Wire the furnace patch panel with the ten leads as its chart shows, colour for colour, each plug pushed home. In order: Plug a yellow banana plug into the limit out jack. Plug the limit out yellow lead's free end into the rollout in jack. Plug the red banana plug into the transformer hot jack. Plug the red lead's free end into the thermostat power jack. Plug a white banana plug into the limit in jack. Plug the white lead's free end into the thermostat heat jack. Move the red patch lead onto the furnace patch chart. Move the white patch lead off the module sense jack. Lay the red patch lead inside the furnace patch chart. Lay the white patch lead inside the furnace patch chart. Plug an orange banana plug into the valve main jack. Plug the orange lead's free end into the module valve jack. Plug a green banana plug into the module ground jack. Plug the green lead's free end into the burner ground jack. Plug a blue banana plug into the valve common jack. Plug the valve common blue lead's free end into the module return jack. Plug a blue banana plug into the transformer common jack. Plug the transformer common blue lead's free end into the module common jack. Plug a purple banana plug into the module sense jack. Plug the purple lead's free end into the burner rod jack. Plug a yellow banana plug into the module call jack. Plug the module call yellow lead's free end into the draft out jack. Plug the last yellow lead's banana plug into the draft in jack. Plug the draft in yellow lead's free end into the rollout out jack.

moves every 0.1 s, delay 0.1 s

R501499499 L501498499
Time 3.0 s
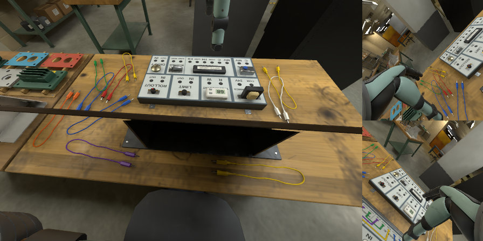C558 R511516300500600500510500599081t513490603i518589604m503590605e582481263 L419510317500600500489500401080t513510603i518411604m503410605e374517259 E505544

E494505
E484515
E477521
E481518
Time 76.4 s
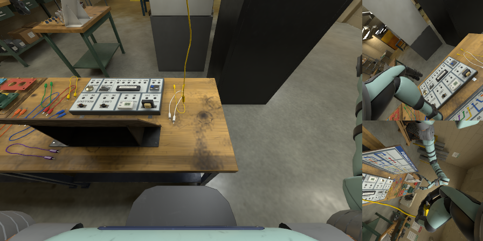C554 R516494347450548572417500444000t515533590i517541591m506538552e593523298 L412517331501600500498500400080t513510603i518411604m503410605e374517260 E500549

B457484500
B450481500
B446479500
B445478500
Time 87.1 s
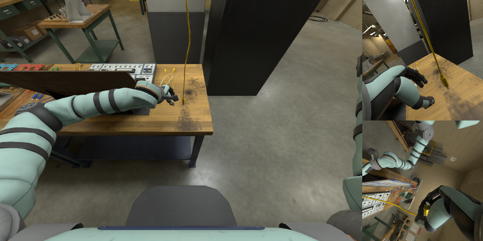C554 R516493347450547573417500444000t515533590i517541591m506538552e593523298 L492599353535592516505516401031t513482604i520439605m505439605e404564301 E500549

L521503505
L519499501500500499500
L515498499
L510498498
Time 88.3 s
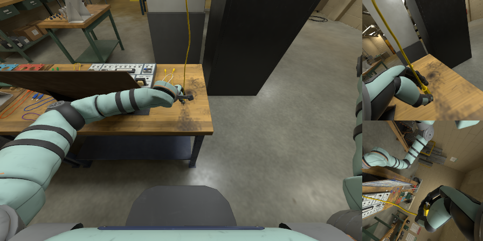C554 R516493347450547573417500444000t515533590i517541591m506538552e593523299 L504600356536592516505516401017t513477604i520446605m505447606e417568305 E500549

Lt500496500i500506500m500506500
Lt500496500i500506500m500506500
Lt499500500i500506500m500501499
Li500506500
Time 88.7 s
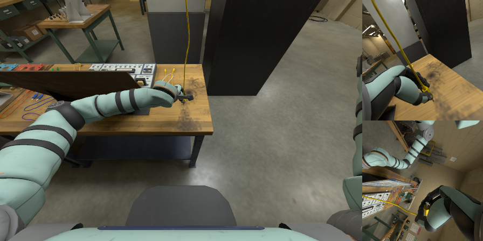C554 R516493347450547573417500444000t515533590i517541591m506538552e593523299 L504600356536592516505516401009t513474605i520452606m505453607e417568305 E500549

Lt500495499i499502499m500504498
Lt501488497i499504498m500507498
Lt502485496m499508498
Lt501487496i499504498m499507497
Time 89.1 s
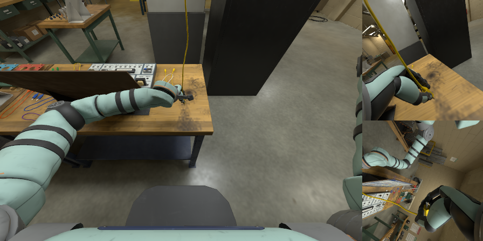C554 R516493347450547573417500444000t515533590i517541591m506538552e593523299 L504600356536592516505516401006t513473605i520455605m506453606e417568305 E500549

Li498505498m499508497
hold
Lt500488496
hold
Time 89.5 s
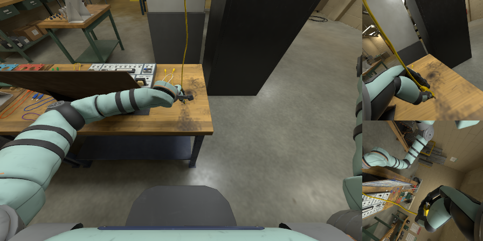C554 R516493347450547573417500444000t515533590i517541591m506538552e593523299 L504600356536592516505516401004t513472604i520454605m505454606e417568305 E500549

hold
hold
hold
hold
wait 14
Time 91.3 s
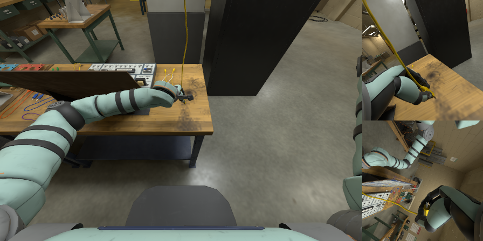C554 R516493347450547573417500444000t515533590i517541591m506538552e593523299 L504600356536592516505516401004t513472604i520454605m505454606e417568305 E500549

hold
hold
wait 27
Lt500489496i499505498m500508495
hold
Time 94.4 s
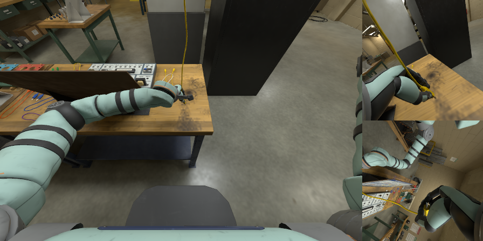C554 R516493347450547573417500444000t515533590i517541591m506538552e593523299 L504600356536592516505516401004t513472604i520454605m505454606e417568305 E500549

B499501503
B496503515
B492506532
L497498497 B488509546
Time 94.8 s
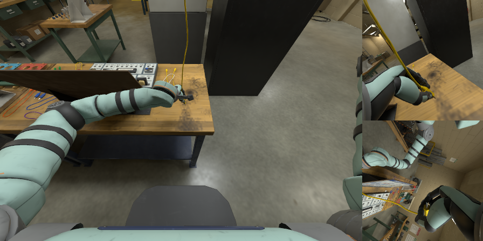C554 R516493347450547573417500443000t515533590i517541591m506538552e592523298 L503601356535592516505516401005t514472604i520455605m506455605e416568305 E500549

B484511557
B482512563
B483512564
B485511559
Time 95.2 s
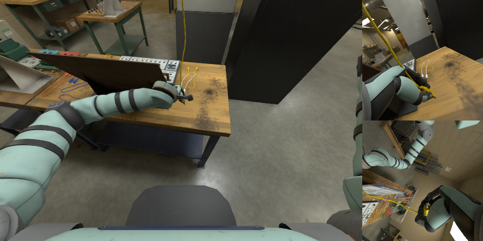C554 R515493346450547573418500443000t515533590i517541591m506538552e593523298 L503600355536592516505516401005t514472604i520455605m506455605e417568305 E500549

B487509549
B491506534
Rt501507497 B496503517
Rt501506497 B499501507
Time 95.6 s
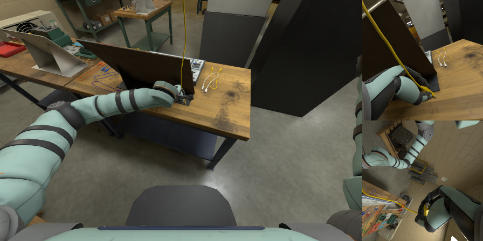C554 R516493347450547573417500444000t515533590i517541591m506538552e594523299 L504600356536592516505516401005t514472604i520455605m506455605e418568306 E500549

B502501508
B505502516
B507502525
B509502533
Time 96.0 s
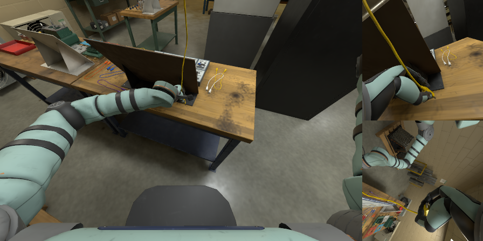C554 R516493347450547573417500444000t515533590i517541591m506538552e592523299 L503600356535592516505516401005t514472604i520455605m506455605e416568306 E500549

B512503540
B514504547
B515505553
B516506559
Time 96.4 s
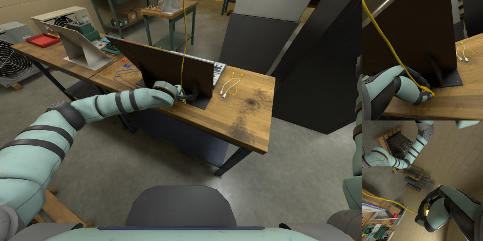C554 R516493347450547573417500444000t515533590i517541591m506538552e592523299 L504600356536592516505516401005t514472604i520455605m506455605e417568306 E500549

B518506565
Lt500487496m499507497 B519506570
B520507573
B521508576
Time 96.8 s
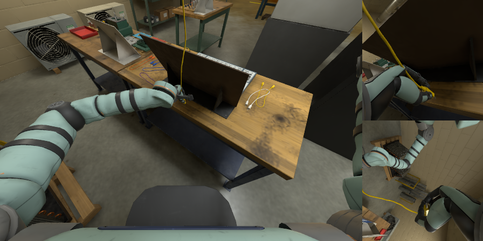C554 R516493347450547573417500444000t515533590i517541591m506538552e592523299 L504601356536592516505516401005t514472604i520455605m506455605e416568305 E500549

B522508579
B522507580
B522507580
B522508580
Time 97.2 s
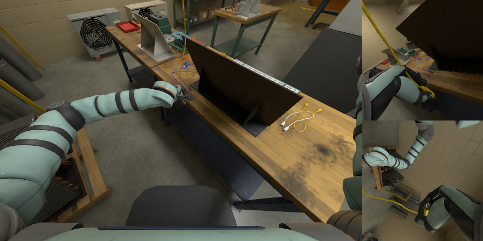C554 R516493347450547573417500443000t515533590i517541591m506538552e593523298 L504601356536592516505516401005t514472604i520455605m506454606e417568305 E500549

B521508579
B520508577
B520507574
Ri501495497 B520506570
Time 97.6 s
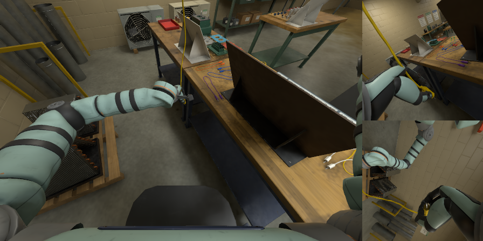C554 R516493346450547573417500443000t515533590i517541591m506538552e592523298 L504601355536592516505516401005t514472604i520455605m506454606e416568305 E500549

Rt501505497 B518506566
B517506561
Rt501505498 B515505555
B513504549
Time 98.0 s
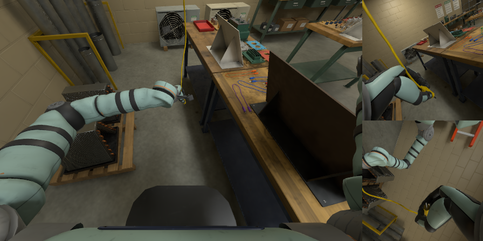C554 R516493346450547573417500444000t514533590i516541591m506538552e593523298 L504601355536592516505516401005t514472604i520455605m506454606e416568305 E500549

B512504543
B510503535
B507502527
B505502520
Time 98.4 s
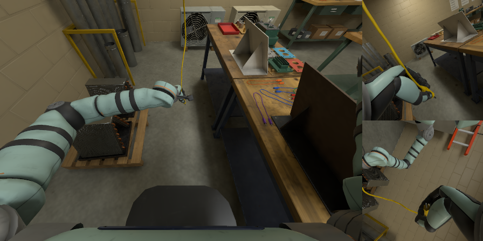C554 R516493346450547573417500444000t514533590i516541591m506538552e593523298 L504601355536592516505516401005t514472604i520455605m506454606e417568305 E500549

B503501511
hold
hold
hold
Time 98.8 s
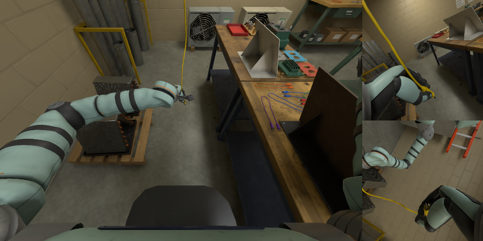C554 R516493346450547573417500444000t514533590i516541591m506538552e593523298 L504601355536592516505516401005t514472604i520455605m506454606e417568305 E500549

hold
hold
hold
hold
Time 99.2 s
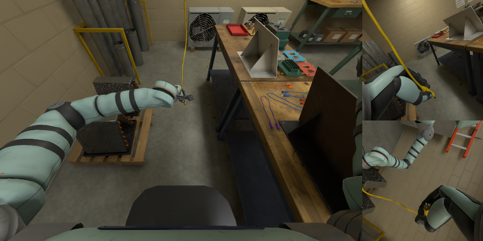C554 R516493347450547573417500444000t514533590i516541591m506538552e593523299 L504601356536592516505516401005t514472604i520455605m506454606e417568305 E500549

hold
hold
hold
hold
hold
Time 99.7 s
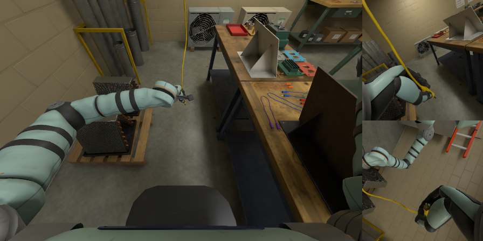C554 R516493347450547573417500444000t514533590i516541591m506538552e593523299 L504601356536592516505516401005t514472604i520455605m506454606e417568305 E500549

hold
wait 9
R500501498502500501500
R500505498503500502500
R500510499506500505500
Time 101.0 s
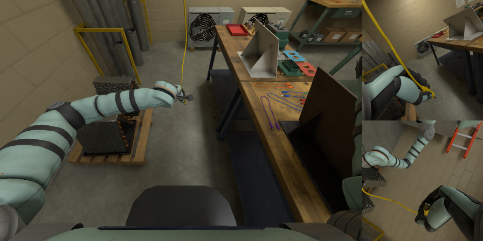C554 R516494347450546574417500444000t514533590i516541591m506538552e593524299 L504601356536592516505516401005t514472604i520455605m506454606e417568305 E500549

R500514499509500507500
R501518499511500508500
R501521498513500509500
R500522498514500509500
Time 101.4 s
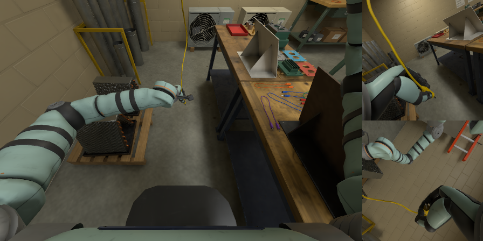C554 R516501347446529579417500444000t514533590i516541591m506538552e598536298 L504601356536592516505516401005t514472604i520455605m506454606e417568305 E500549

R500522499513500509500
R499522499513499510500
R499522499513500509500
R499520499512500508500t501506497
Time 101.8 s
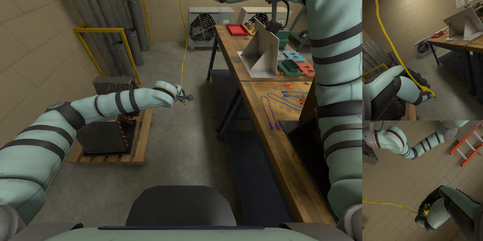C554 R516511347444504583417500444000t514533590i516541591m506538553e600556296 L504601356536592516505516401005t514472604i520455605m506454606e417568305 E500549

R500517498511500507500
R500512499508500505500
R499506499504500503500
hold
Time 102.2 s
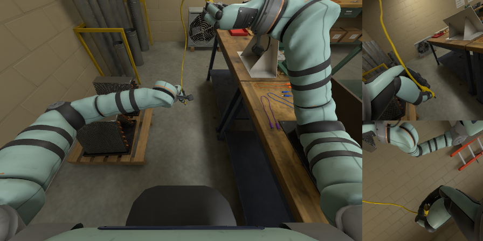C554 R516517347444487582417500444000t514533590i516541591m506538553e598572293 L504601356536592516505516401005t514472604i520455605m506454606e417568305 E500549

hold
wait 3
R498499498
hold
R498498498501500500500
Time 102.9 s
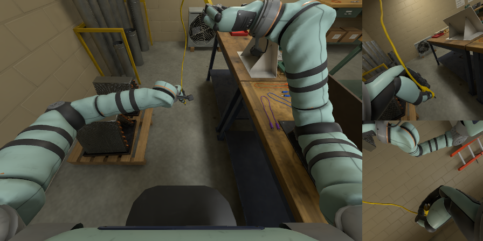C554 R516518347445486582417500444000t514533590i516541591m506538553e597574293 L504601356536592516505516401005t514472604i520455605m506454606e417568305 E500549

hold
hold
hold
hold
B504500500
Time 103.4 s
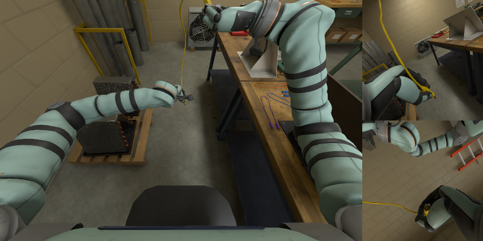C554 R516518347445486582417500444000t514533590i516541591m506538553e597574293 L504601356536592516505516401005t514472604i520455605m506454606e417568305 E500549

B510501500
B517501500
B524501500
B531502500
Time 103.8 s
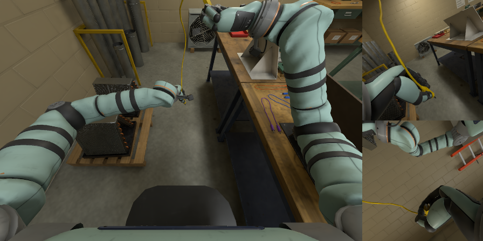C553 R516517347445485582417501444000t514533590i516541591m506538553e597574293 L504600357536592517505516401005t514472604i520455605m506454606e417568305 E500549

B537502499
B542502499
B547503500
B551503500
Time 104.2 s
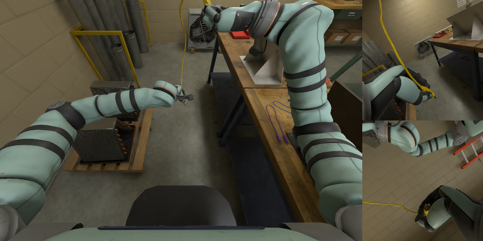C554 R516518347445486582417500444000t514533590i516541591m506538553e597574291 L504601356536592516505516401005t514472604i520455605m506454606e417568303 E500549

B555503499
B559503499
B561503499
B562504499
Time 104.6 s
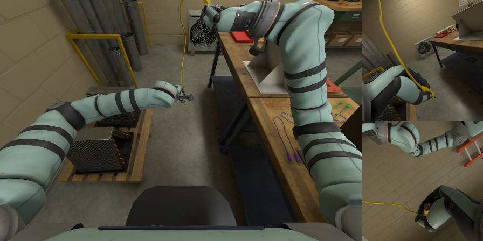C554 R516518347445486582417500444000t514533590i516541591m506538553e597574290 L504601356536592516505516401005t514472604i520455605m506454606e417568302 E500549

B563504499
B563503500
B562503500
B560504499
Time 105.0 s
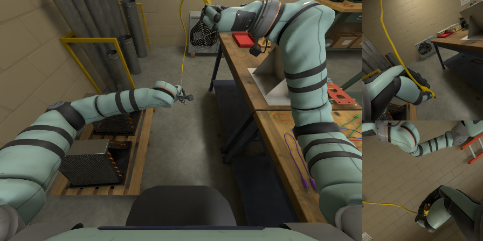C554 R516518347445486582417500444000t514533590i516541591m506538553e597574289 L504601356536592516505516401005t514472604i520455605m506454606e417568302 E500549

R500499498 B558503499
B554503499
B550503500
B546503500
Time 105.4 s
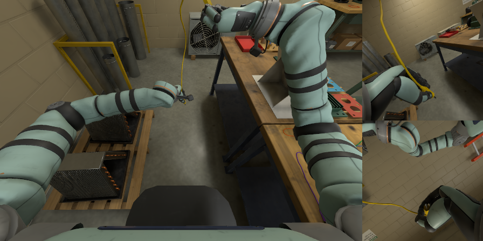C554 R516518346445486582417500444000t514533590i516541591m506538553e597574289 L504601355536592516505516401005t514472604i520455605m506454606e417568302 E500549

B540502499
B534502499
B528502500
B522501500
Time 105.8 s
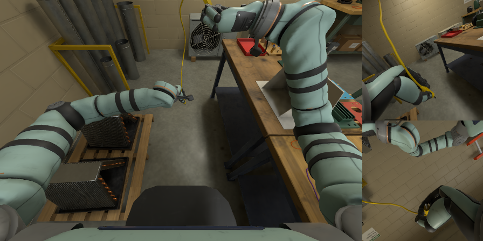C554 R516518346445486582417500444000t514533590i516541591m506538553e597574290 L504601355536592516505516401005t514472604i520455605m506454606e417568303 E500549

B515500500
B508500500
hold
B504500500
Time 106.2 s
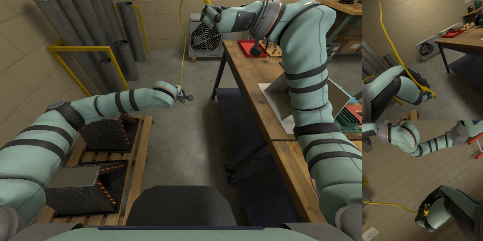C554 R516518346445486582417500444000t514533590i516541591m506538553e597574291 L504601355536592516505516401005t514472604i520455605m506454606e416568304 E500549

B508500500
B512500500
B517500500
B522500500
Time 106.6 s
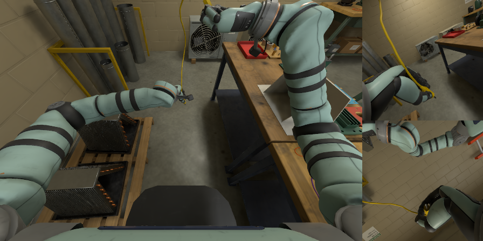C554 R516518347445485582417501444000t514533590i516541591m506538553e597574293 L504600356536592517505516401005t514472604i520455605m506454606e417568305 E500549

B527500500
B530500500
B534500500
B538500500
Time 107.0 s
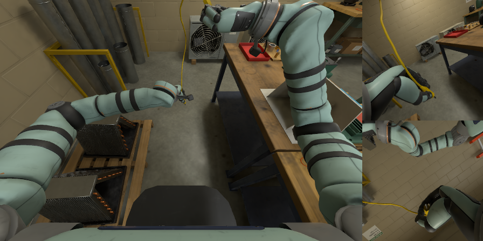C554 R516518347445486582417500444000t514533590i516541591m506538553e597574291 L504601356536592516505516401005t514472604i520455605m506454606e417568304 E500549

B541500499
B545500499
B549500500
B551500500
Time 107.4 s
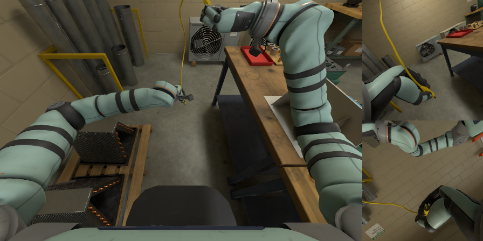C554 R516518347445486582417500444000t514533590i516541591m506538553e597574291 L504600356536592517505516401005t514472604i520455605m506454606e417568303 E500549

B554500500
B556500500
B558500500
B561500500
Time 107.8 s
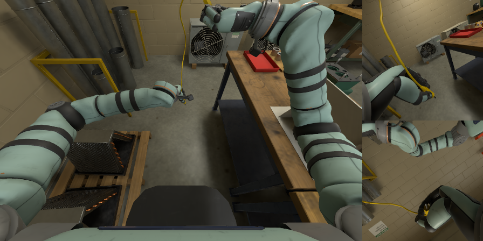C554 R516518347445486582417500444000t514533590i516541591m506538553e597574290 L504601356536592516505516401005t514472604i520455605m506454606e417568302 E500549

B562500500
B563500500
B564500500
B565500500
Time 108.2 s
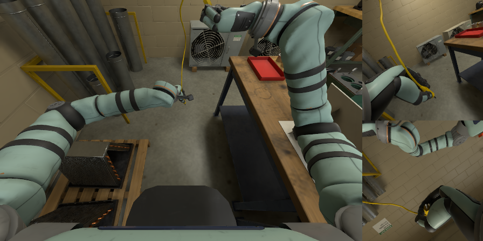C554 R516518347445486582417500444000t514533590i516541591m506538553e597574289 L504601356536592516505516401005t514472604i520455605m506454606e417568302 E500549

B566500499
B566500499
B565500500
B565500500
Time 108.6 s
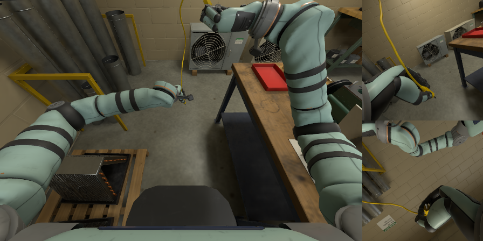C554 R516518347445486582417500444000t514533590i516541591m506538553e597574289 L504601356536592516505516401005t514472604i520455605m506454606e417568301 E500549

B564500500
B562500500
B561500500
B560500500
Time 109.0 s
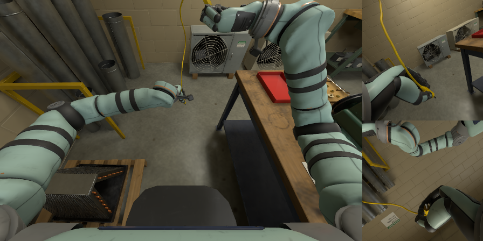C554 R516518347445486582417500444000t514533590i516541591m506538553e597574289 L504601356536592516505516401005t514472604i520455605m506454606e417568301 E500549

B558500500
B555500500
B552500500
B549500499
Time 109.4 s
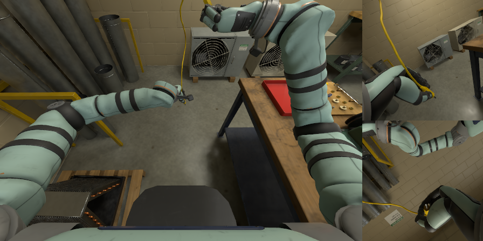C554 R516518347445486582417500444000t514533590i516541591m506538553e597574289 L504601355536592516505516401005t514472604i520455605m506454606e417568302 E500549

B547500499
B544500500
B540500500
B536500500
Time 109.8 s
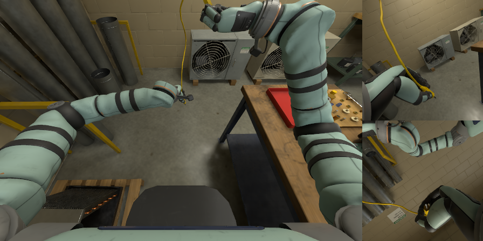C554 R516518346445486582417500444000t514533590i516541591m506538553e597574290 L504601355536592516505516401005t514472604i520455605m506454606e417568302 E500549

B532500500
B528500500
B524500500
B520500500
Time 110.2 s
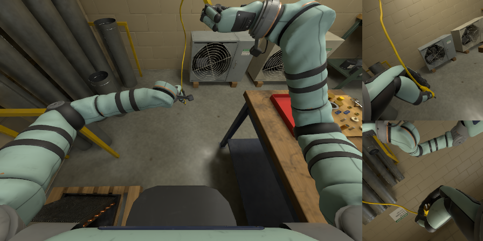C554 R516518346445486582417500444000t514533590i516541591m506538553e597574291 L504601355536592516505516401005t514472604i520455605m506454606e417568303 E500549

B516500500
B511500500
B506500500
B503500500
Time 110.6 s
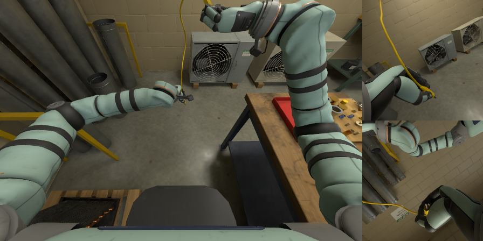C554 R516518346445486582417500444000t514533590i516541591m506538553e597574291 L504601355536592516505516401005t514472604i520455605m506454606e417568304 E500549

B503500500
B507500500
B513500500
B518500500
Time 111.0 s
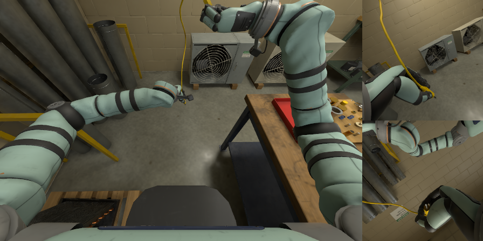C553 R516517347445485582417501444000t514533590i516541591m506538553e597574294 L504600356536592517505516401005t514472604i520455605m506454606e417568306 E500549

B522500500
B527500500
B532499500
B536499500
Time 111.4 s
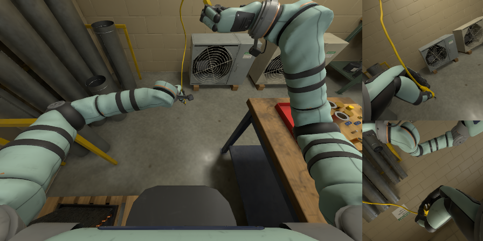C554 R516518347445486582417500444000t514533590i516541591m506538553e597574291 L504601356536592516505516401005t514472604i520455605m506454606e417568304 E500549

B540500500
B544500500
B548500500
B551499500
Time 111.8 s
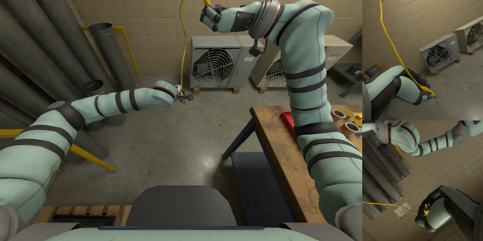C554 R516518347445486582417500444000t514533590i516541591m506538553e597574291 L504601356536592516505516401005t514472604i520455605m506454606e417568303 E500549

B554499500
B557500501
B559500500
B561499500
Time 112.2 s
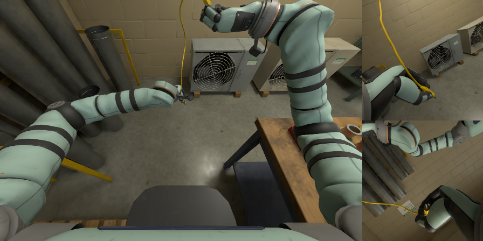C554 R516518347445486582417500444000t514533590i516541591m506538553e596574290 L504600356536592516505516401005t514472604i520455605m506454606e416568302 E500549

B563499500
B564500500
B564500500
B565499500
